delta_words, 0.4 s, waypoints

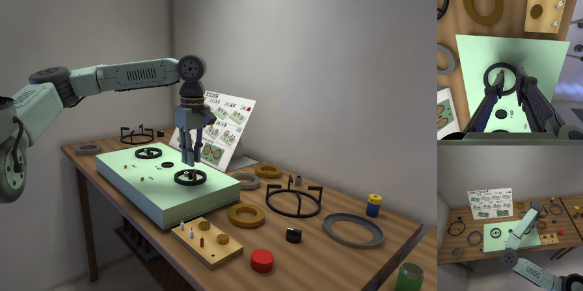R -66 291 775, 0 100 1, -73 0 -69, 20. Base. Camera 445, 1 31 95, 100 -3 0

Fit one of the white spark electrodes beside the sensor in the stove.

R right 6 down 27 near 149 ccw 9 B500500500
